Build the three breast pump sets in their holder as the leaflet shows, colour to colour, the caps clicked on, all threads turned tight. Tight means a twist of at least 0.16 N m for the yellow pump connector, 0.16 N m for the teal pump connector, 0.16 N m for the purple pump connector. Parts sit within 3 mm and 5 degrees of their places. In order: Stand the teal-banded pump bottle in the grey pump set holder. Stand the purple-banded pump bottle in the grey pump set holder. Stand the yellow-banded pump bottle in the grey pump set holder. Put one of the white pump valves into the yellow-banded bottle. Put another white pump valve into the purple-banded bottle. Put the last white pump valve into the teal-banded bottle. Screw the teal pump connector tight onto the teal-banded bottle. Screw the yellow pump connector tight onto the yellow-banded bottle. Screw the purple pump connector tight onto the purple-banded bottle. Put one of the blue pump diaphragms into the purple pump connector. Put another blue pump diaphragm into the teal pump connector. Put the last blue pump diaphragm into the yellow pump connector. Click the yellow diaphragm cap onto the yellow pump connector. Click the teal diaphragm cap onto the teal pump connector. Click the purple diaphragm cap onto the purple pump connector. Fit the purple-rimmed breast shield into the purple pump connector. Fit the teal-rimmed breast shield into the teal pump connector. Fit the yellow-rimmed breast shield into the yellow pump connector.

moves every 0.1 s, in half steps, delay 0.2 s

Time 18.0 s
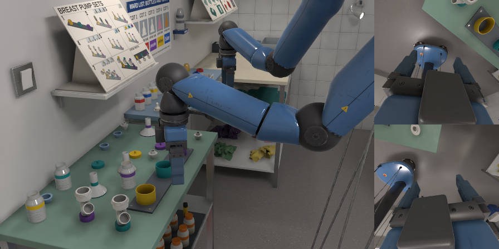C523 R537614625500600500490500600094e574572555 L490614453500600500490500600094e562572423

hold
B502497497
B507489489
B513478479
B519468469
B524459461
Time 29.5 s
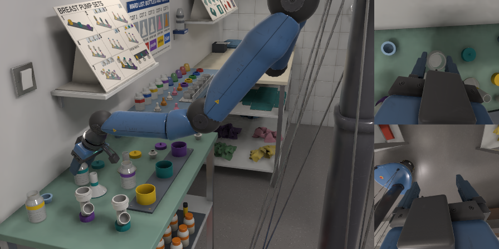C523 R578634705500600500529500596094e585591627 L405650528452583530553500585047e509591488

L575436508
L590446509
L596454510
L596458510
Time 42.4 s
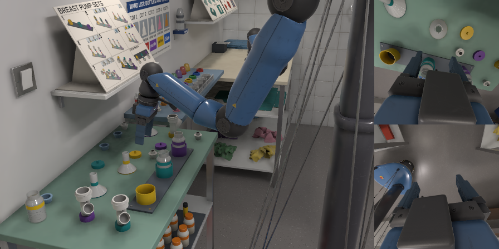C523 R578634705500600500529500596094e585591627 L456634543481598500521504598070e528598496

L424498422499486515500
L425498424499486516500
L425498424501486516500
L425498424501486514500
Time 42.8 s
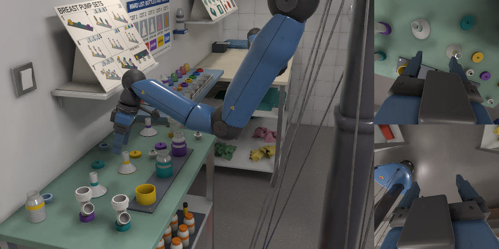C523 R578634704500600500529500596094e585591627 L438634526471596498510505599070e524598491

L425498424501486512500
L425498424501486512500
L425498424501486514500
L425496424501486514500
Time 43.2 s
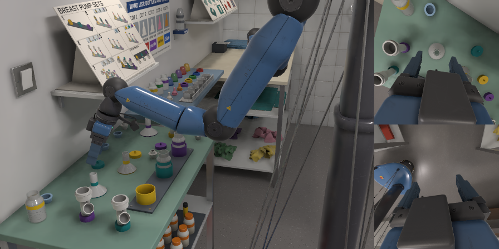C523 R578634704500600500529500596094e585591627 L421634509461592496499504600070e518596487

L425496424501486514500
L425498424501484516500
L430502429501484516500
L438508438501486514500
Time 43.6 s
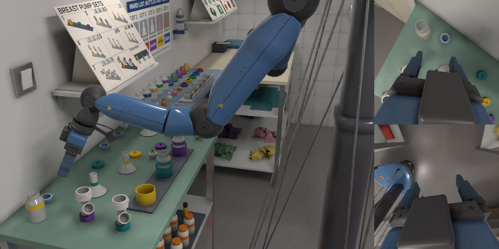C523 R578634704500600500529500596094e585591627 L403633492453588492488502599070e509591483

L457518460500492510500
L478524484
L491516498
hold
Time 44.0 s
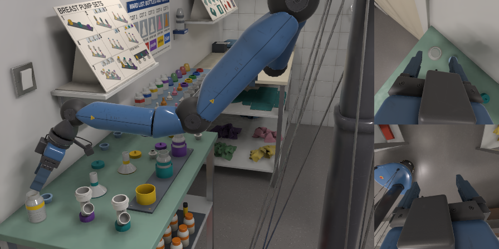C523 R578634704500600500529500596094e585591627 L390636479446583488478500598070e501586479

hold
hold
hold
L498514498
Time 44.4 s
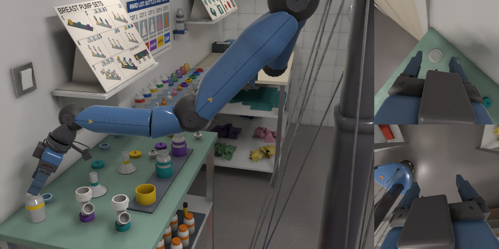C523 R578634705500600500529500596094e585591627 L389638479445583488478500598070e500585479

L493528497
L491534498
L491536498
L491536498
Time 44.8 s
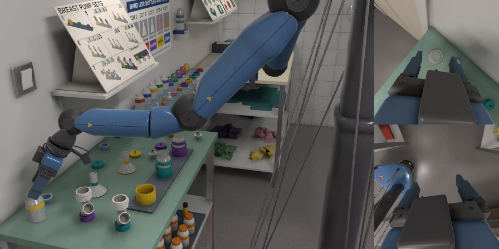C523 R578634704500600500529500596094e585591627 L388642479445583488478500598070e499585479

L491534498500500500472
L491530498
L494524499
L498512500
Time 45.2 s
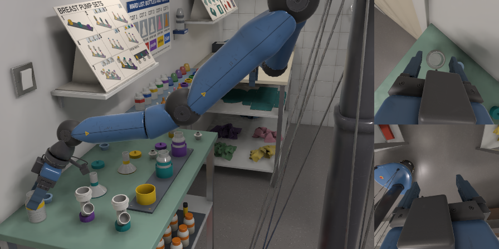C523 R578634704500600500529500596094e585591627 L385650478445583488478500598070e495581479

hold
hold
hold
hold
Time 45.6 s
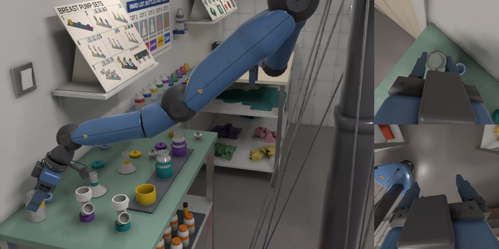C523 R578634704500600500529500596094e585591627 L385652478445583488478500598047e493578479

hold
L500476500
L507452503
L531448522
L558454541
L576464549
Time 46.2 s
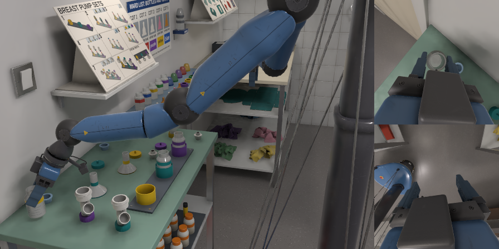C523 R578634704500600500529500596094e585591627 L385647478445583488478500598047e495581479

L587472553
L593478552
L596480547
L600484538
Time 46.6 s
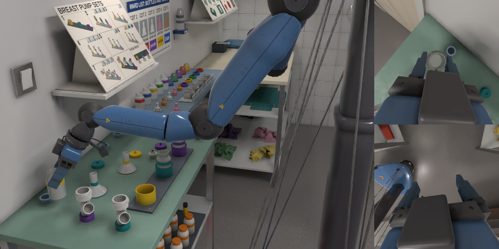C523 R578634705500600500529500596094e585591627 L401639488445583488478500598047e512593482

L604488529
L606492518
L608494510
L609496501
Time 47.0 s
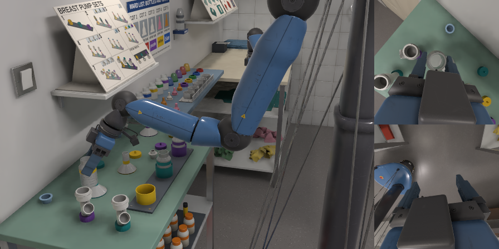C523 R578634705500600500529500596094e585591627 L424635496445583488478500598047e531602482

L608498499
L604504498
L593510497
L563520497
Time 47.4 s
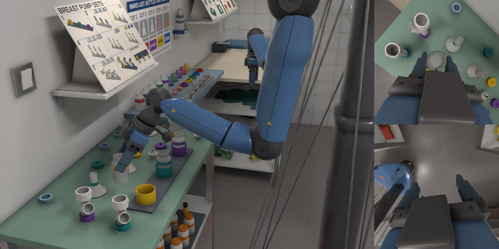C523 R578634704500600500529500596094e585591627 L448633497445583488478500598047e552606476

L531528500
L510520500
L502508500
hold
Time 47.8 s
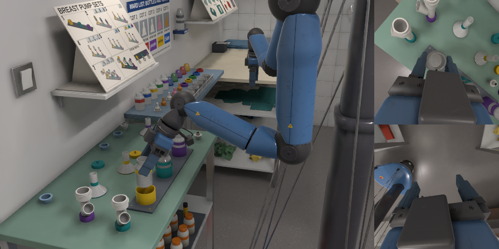C523 R578634704500600500529500596094e585591627 L462637496445583488478500598047e565606471

hold
hold
L500510500
L500524502
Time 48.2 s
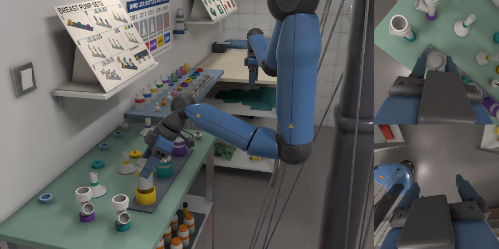C523 R578634705500600500529500596094e585591627 L462638496445583488478500598047e565606470

L500530502
L500530500
L502530500
L502530500
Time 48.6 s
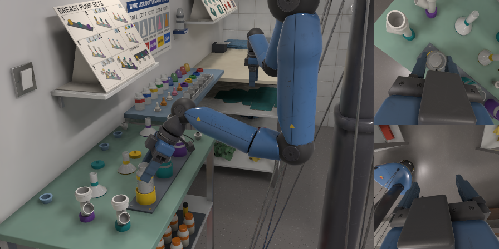C523 R578634704500600500529500596094e585591627 L462642497445583488478500598047e566606470

L500526500
L500518500
L500508502
hold
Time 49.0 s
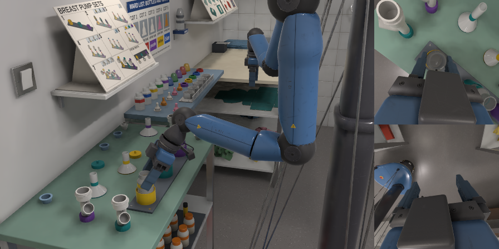C523 R578634704500600500529500596094e585591627 L462649496445583487478500598047e567606470

L502500500
L502500500
hold
hold
L500500500500500500523
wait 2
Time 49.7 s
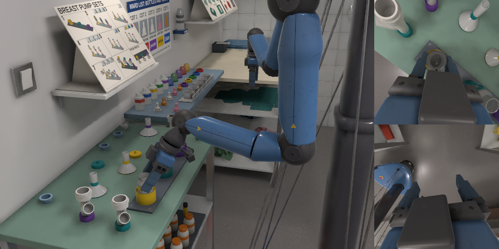C523 R578634704500600500529500596094e585591627 L462650496445583488478500598047e567606469

hold
hold
hold
hold
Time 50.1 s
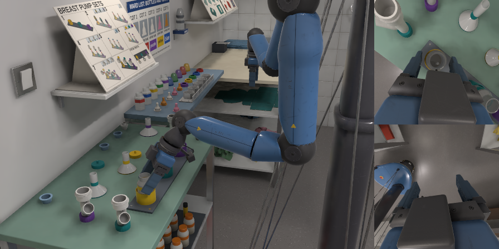C523 R578634704500600500529500596094e585591627 L462650496445583488478500598070e567606470

hold
R485496485513504501460 L502476500
R467494468526506507460 L500448500
R450490449534508515460 L495426497500502500500
R438484438537510521500 L493414495500510498500
R432484429526506515500 L491424496498534492500
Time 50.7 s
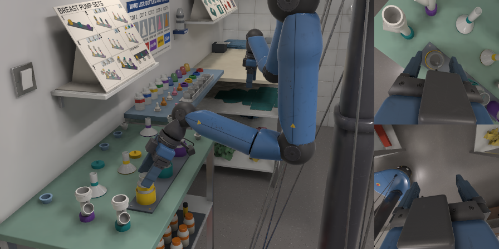C523 R573633700497599513533489594094e585596619 L462643497445583488478500598070e566606470

R430486423509502506500 L487442497498560488500
R430490423 L483450496497572486500
R431490425498500502460 L483452496497572486500
R429490425498500500473 L485460495497568486500
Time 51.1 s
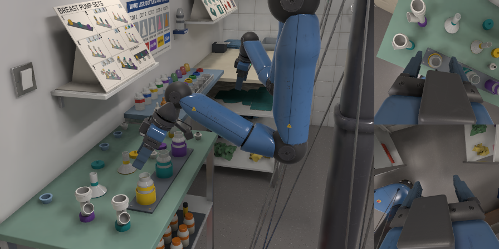C523 R557629684489595529538477590074e584604598 L460627496449586504511501599070e562606472

R425488428500498500500 L489476494498562488500
R422488433501498504500 L493498495498540492500
R419488436501500506500 L497512497499518496500
R416488440504500511500 L500510500500506500500
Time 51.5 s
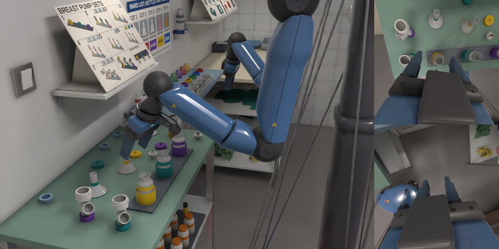C523 R541627668489595530538477590040e583605589 L457620495464590524556500583070e548606475

R413488445506500519500
R409488448507500521500
R406488451508500521500
R404488451508500519500
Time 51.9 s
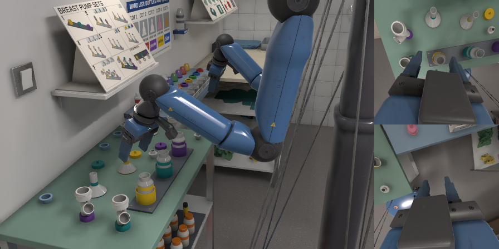C523 R522624655479592534541477588040e583606584 L457622495466591526560500580070e547606474

R404488453506500519500
R401490456503498524500
R399494460500496527500
R398498462498494529500
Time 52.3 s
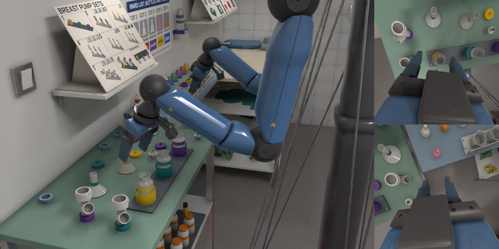C523 R500621645467586539544478587040e581606583 L457622494466591526560500580070e547606474

R395504467498494531500
R394512473496494531500
R395520479496494528500
R399528487498496519500
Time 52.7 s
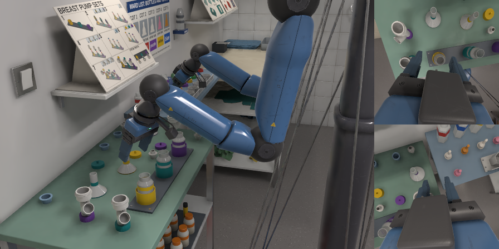C523 R477622637447577537545488589040e576605583 L457622495466591526560500580070e547606474

R403536494498496511500
R404542500497498507500
R407548505497498507500
R410552511497498507500
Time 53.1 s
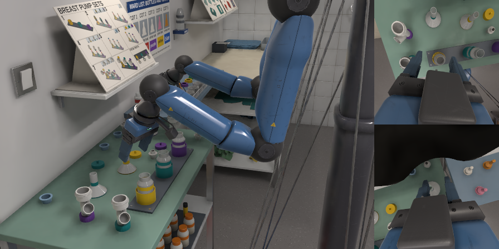C523 R454629635437570534543495590040e566603586 L457622494466590526560500580070e547606474

R415556516499498504500
R422556519499498504500
R432552518499498504500
R450540517
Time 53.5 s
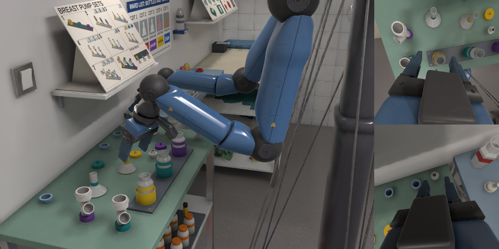C523 R434641637434568532542498591040e550596591 L457622494466590526560500580070e547606474

R468526513498500502500
R485512507
hold
R502500502
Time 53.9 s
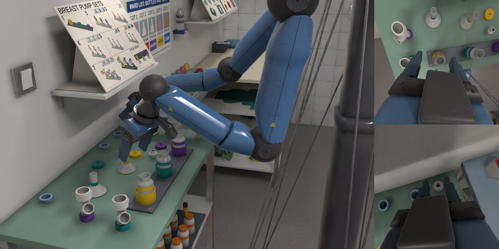C523 R424649640432567531542500591040e537587595 L457622495466591526560500580070e547606474

hold
R500500502
hold
hold
hold
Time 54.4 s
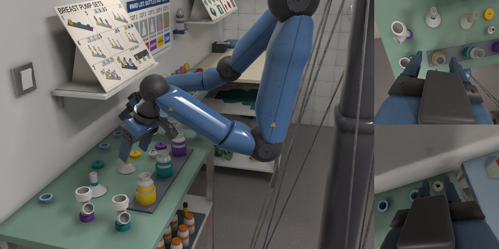C523 R424649640432567531542500591040e536586596 L457622494466591526560500580070e547606474

hold
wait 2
R500498502
hold
hold
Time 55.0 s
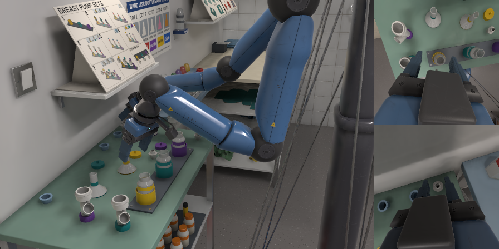C523 R424649640432567531542500591040e536586596 L457622494466591526560500580070e547606474

hold
R498516498
R492532500
R488532502
R490526502
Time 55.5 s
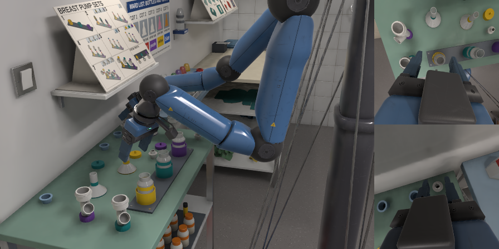C523 R424650640432567531542500591040e535586596 L457622494466590526560500580070e547606474

R496516501
R500504500
hold
R502498500500500500472
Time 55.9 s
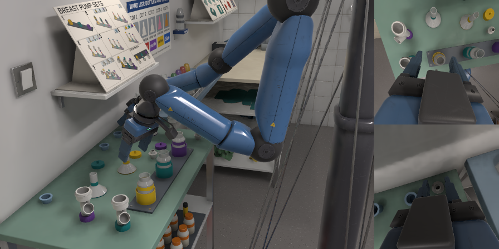C523 R422656640432567531542500591040e528579599 L457622495466591526560500580070e547606474

R500500500
R500502500
hold
R500500500
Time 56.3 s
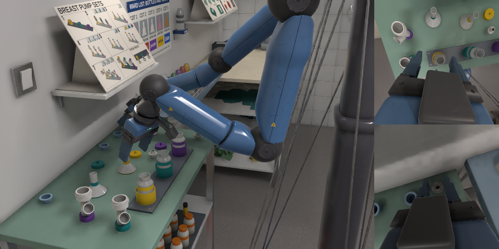C523 R422656640432567531542500591036e528579599 L457622494466590526560500580070e547606474

hold
hold
hold
R501478496500498500500 L494500483
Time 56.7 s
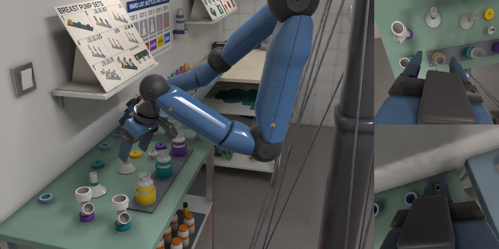C523 R422656640432567531542500591017e528578599 L457622494466590526560500580070e547606474

R507460486500496500500 L490500463
R521464457502492498500 L487498450
R536470427502486498500 L486498446
R542474409500482498500 L488500453
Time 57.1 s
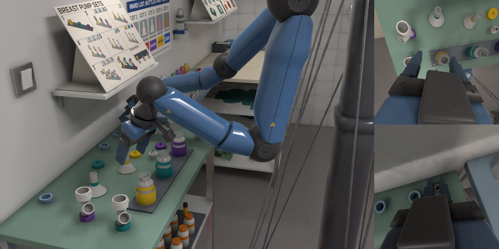C523 R423651638432567529540500592017e533584597 L455622489466590526560500580070e546606474

R541474405500480500500 L493498467
R539474404500482500500 L496498480498502500500
R538474402500482498500
R536472400500484498500
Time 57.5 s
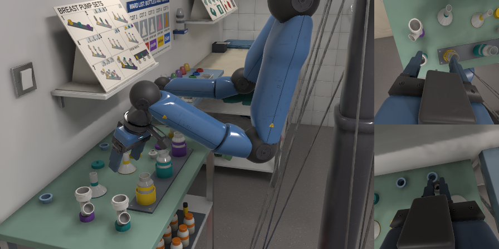C523 R432645618430568520527499596017e549596588 L452622480466590526560500580070e543605472

R534472399500484500500
R535478396498476500500
R537484394498464498500
R539488394498454498500
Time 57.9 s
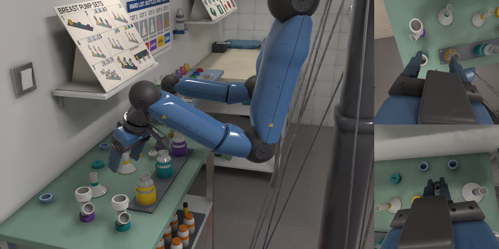C523 R440639596428569511514499599017e560601581 L452622480466591526561500579070e543605472

R538494392498450500500
R539496394498456502500
R541494395498464502500
R540496401498470502500
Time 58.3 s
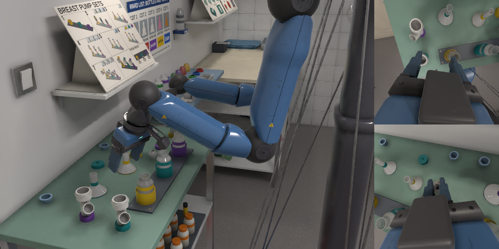C523 R448636572429569486481500598017e569604578 L452622480466591525561500579070e543605472

R536502409498472502500
R526516437498480502500
R512526471
R504520491498498500500
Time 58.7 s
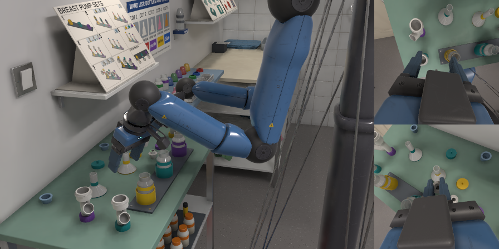C523 R456636551432567470460500592017e575605576 L452622480466591526561500579070e543605472

hold
hold
R500500500
hold
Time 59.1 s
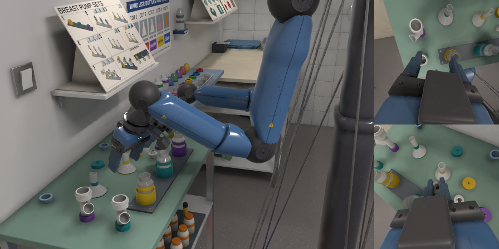C523 R457640549433567468458501591017e576605575 L452622480466591525561500579070e543605472

R500492500e498492500 L500492500e500492500
R500478500e498478500 L500478500e500478500
R500462500e498464500 L500464500e498464500
R500452500e498458500 L500452500e496458499
R500448500e498458500 L502448500e494458499
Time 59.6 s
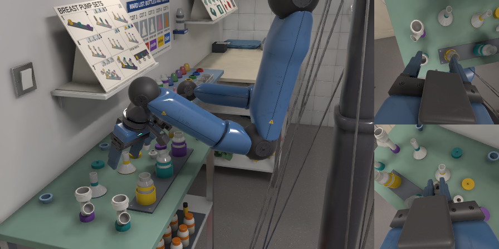C523 R457636549433567468458501591017e576603575 L452618480466591526561500579070e543603472

R502456500e500460500 L502456500e498460500
R500462500e500460500 L500460500e500460500
R500462500e500460500 L500462500e500460500
R500468500e500460500 L500468500e502462502
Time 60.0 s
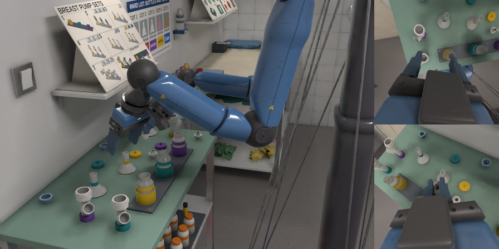C523 R457626549433567469458500591017e576594575 L452608480466591526561500580070e542594472

R500482500e500470500 L500482500e504472501
hold
hold
hold
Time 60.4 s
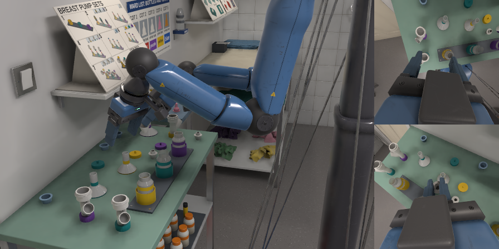C523 R457620549433567469458500591017e576586575 L452602480466591525561500579070e543586472

hold
R503502475502492500500
R507504445502482500500
R512506420500474498500
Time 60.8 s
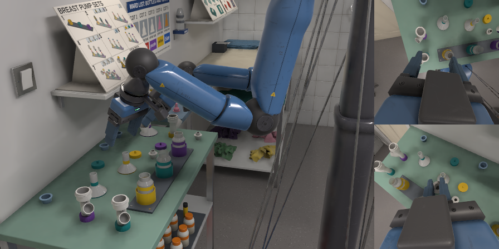C523 R457620548433567468457500590017e576586575 L452602480466591525561500579070e543586472

R512510401500468498500
R512510393500466500500
R514508393500466500500 L500500500
R514508391500466500500
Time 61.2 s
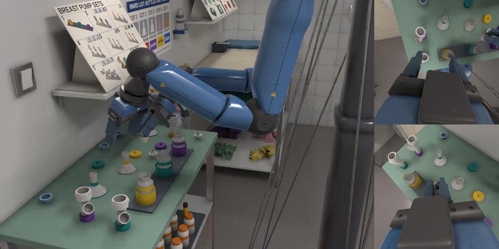C523 R459622529441568456439500580017e572585573 L452602480466591525561500580070e543586472

R514510393498468500500
R514514401498468500500
R512518414498472500500
R507524445498484500500
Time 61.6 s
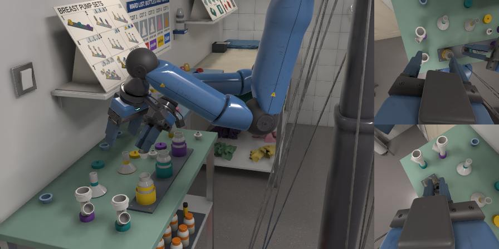C523 R461625505454567442421500562017e564583568 L452602480466591525561500580070e543586472

R503526477500494500500
R501516494
hold
hold
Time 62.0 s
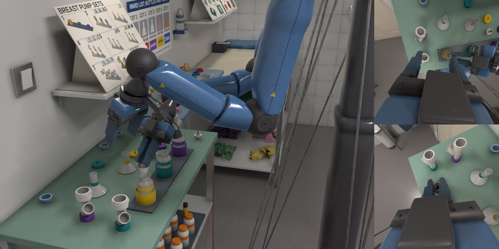C523 R462630495461567437415500553017e558580563 L452602480466591526561500579070e543586472

hold
hold
R502516500
R502530502
R500530502
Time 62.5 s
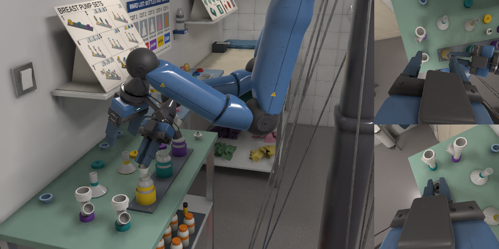C523 R462630495461567437415500553017e558580563 L452602480466591526561500579070e543586472

R500524500
R500514500
hold
hold
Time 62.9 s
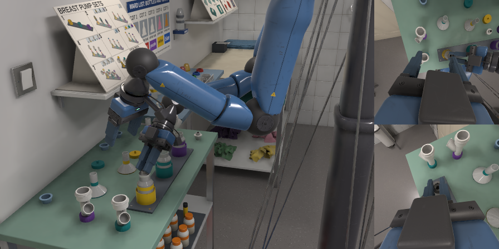C523 R463637495461567437415500553017e557580563 L452602480466591525561500579070e543586472

R500498500500500500523
hold
hold
hold
hold
